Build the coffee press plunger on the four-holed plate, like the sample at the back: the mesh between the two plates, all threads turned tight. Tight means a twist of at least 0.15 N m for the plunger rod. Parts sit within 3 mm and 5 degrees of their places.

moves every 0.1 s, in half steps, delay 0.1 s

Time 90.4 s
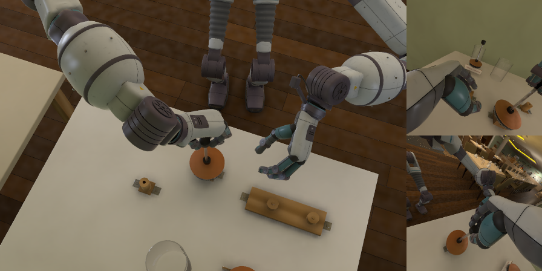C566 R492739356498600500597502523016t517539653i534574654m509576654e403681434 L532764352426566486482500598036t521471653i530414654m506414654e661776435

R497502500497546497500t512526491e459514531
R500502500499524499500
hold
R500500497499504499500
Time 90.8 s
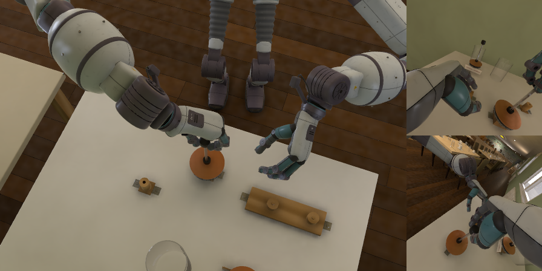C566 R492739356500600500599500488015t516539652i534574654m508576654e394683440 L532764352426566486482500598036t521471653i530414654m506414654e661776435

Rt514526491
hold
Rt512521494i497490497m500489496
Rt504508499i499496499m500496499
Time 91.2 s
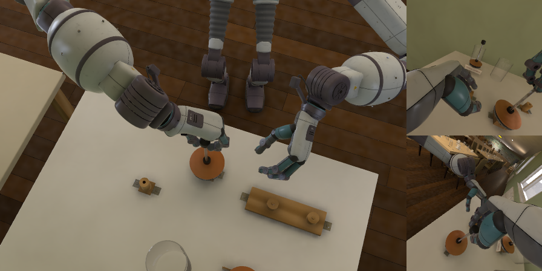C566 R492739356500600500599500488015t516539652i534575654m508576654e394683441 L532765352426566486482500598036t521471653i530414654m506414654e661776435

Rt499500500i500501500m500500499
R500500500t500499500m500501500
R500498500
R500488500t501500500i500500499m500501500
